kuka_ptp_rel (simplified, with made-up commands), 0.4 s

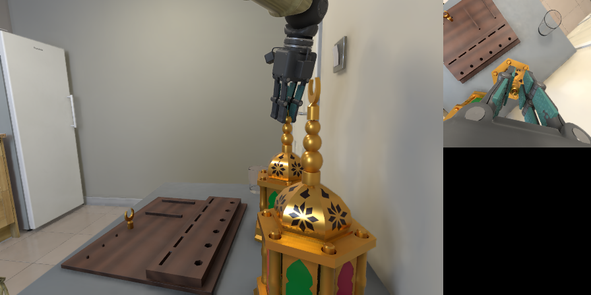R joints 118 23 54 58 -39 -79 -73, 953 -145 322, -3 29 -96, 99 11 0, 18. Torso joints 580. Base. Camera 637 -674 334, 27 95 -16, 96 -28 -3

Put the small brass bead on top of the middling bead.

PTP_REL {A1 -0.01, A2 0.00, A3 -0.03, A4 0.10, A5 0.00, A6 0.13, A7 0.02}
GRIP(29.6)
